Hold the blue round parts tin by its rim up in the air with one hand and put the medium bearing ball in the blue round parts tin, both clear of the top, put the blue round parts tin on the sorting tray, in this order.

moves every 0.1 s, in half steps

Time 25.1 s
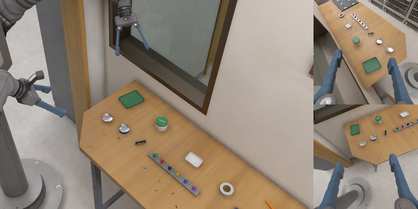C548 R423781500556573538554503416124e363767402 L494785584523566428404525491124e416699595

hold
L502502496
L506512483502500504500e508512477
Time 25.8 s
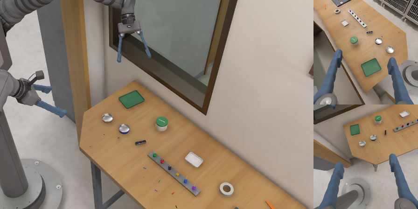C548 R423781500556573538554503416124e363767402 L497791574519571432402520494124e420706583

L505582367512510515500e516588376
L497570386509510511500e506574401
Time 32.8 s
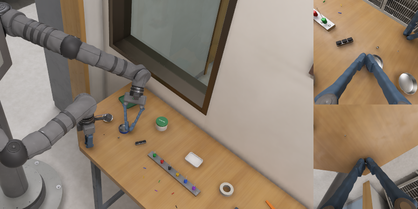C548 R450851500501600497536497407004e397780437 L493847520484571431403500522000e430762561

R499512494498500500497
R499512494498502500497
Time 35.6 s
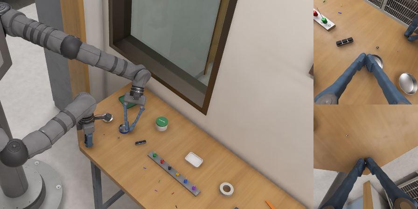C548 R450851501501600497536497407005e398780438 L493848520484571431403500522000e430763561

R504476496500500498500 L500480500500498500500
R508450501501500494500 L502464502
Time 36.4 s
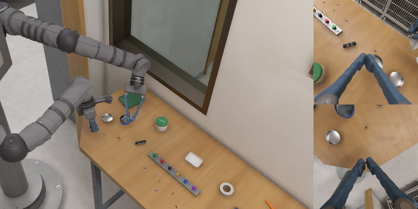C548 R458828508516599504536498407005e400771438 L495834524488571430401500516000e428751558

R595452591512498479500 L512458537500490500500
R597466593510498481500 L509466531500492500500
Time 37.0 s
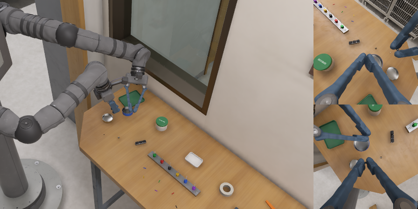C548 R480820528529595511538499407005e408769456 L497827531493571430401500510000e428745559

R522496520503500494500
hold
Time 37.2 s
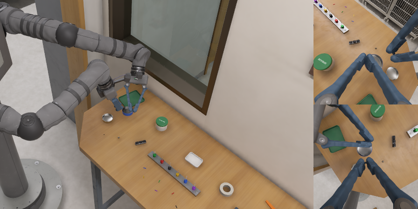C548 R482819530531594512538499408005e409769459 L497827531493571430401500510000e428745559

hold
hold
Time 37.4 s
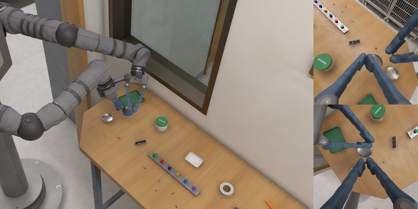C548 R482819531532594513538500407005e409769459 L497827531493571430401500510000e428745559

hold
R512508503e501510512
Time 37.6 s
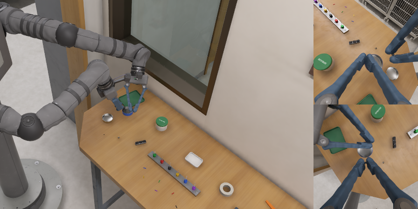C548 R482819531532594513538500407005e409769459 L497827531493571430401500510000e428745559

R523514506e504514524
R529520509
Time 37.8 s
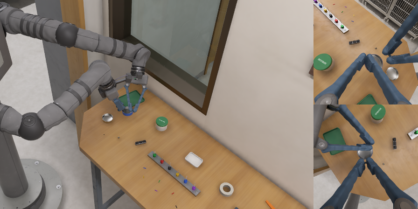C548 R484820531532594513538500407005e409770460 L497827531493571430401500510000e428745559

R529522509
R521522506
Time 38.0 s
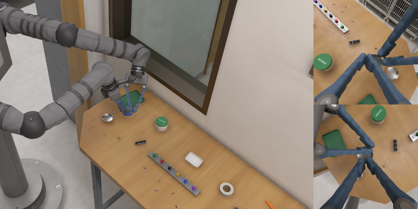C548 R487822532532594513538500407005e409771462 L497827531493571430401500510000e428745559

R514520503
R506514501
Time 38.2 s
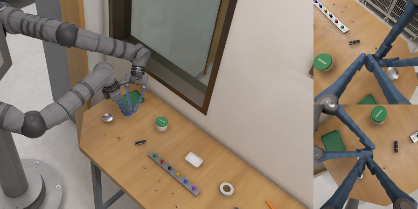C548 R488824532532594513538500407005e410772464 L497827531493571430401500510000e428745559

hold
hold
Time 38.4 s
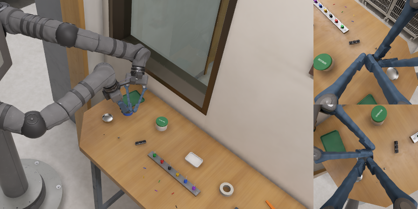C548 R488824532532594513538500407005e410773464 L497827531493571430401500510000e428745559

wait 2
R500500500500500500505
hold
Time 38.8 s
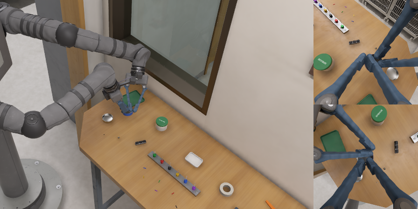C548 R488824532532594513538500407005e410773464 L497827531493571430401500510000e428745559

hold
hold
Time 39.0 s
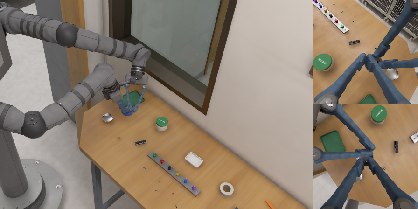C548 R488824532532594513538500407011e410773464 L497827531493571430401500510000e428745559

hold
hold
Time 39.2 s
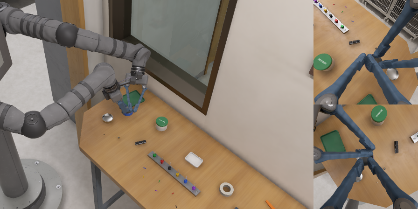C548 R488824532532594513538500407011e410773464 L497827531493571430401500510000e428745559

hold
hold
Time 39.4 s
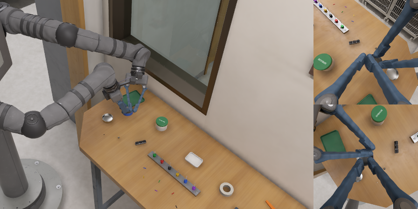C548 R488824532532594513538500407011e410773464 L497827531493571430401500510000e428745559

R483482490
R465466475502500498500 L500500504500498500500
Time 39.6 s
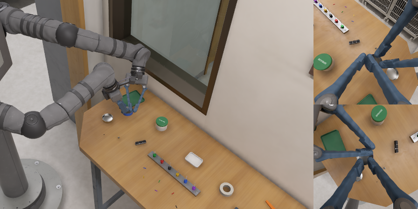C548 R487823532532594513538500407011e409773463 L497827531493571430401500510000e428745559

R450458445503502494500 L500502518500492500500
R442464417507504487500 L500504536502486500500
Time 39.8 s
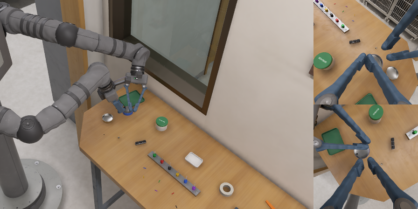C548 R483820527534593514537500407011e408771457 L497827532494571430400500508000e428745559

R442472395508506483500 L502508562502476502500
R440478383508506479500 L502510584504468502500
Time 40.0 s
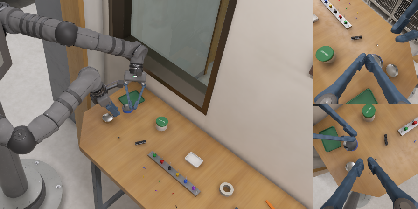C548 R478817519540591515536500407011e404772446 L497828537499571430400500502000e428744559

R445480385508506479500 L504514600504460502500
R450484394508504481500 L502516608506456501500
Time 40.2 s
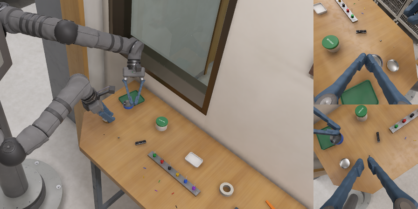C548 R473816509546588516534500406011e397774435 L498829545506572431400499490000e427742559

R459486412507504485500 L502520602506454503500e496482502
R469490433505502489500 L503522594506454503500
